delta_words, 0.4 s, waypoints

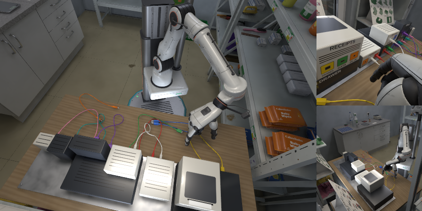R 246 719 298, 8 94 -32, -97 0 -25, 86, tips 21 -9 177, 22 135 178, 9 62 106, -14 57 94, -30 55 84. Base. Camera 810, 5 82 57, 100 -5 0

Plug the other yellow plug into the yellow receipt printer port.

R left 21 down 32 near 4 tipaway 2 ccw 16 tipleft 1 close 28t500520500i500480500m500500500r500500500l500500500 B500500500
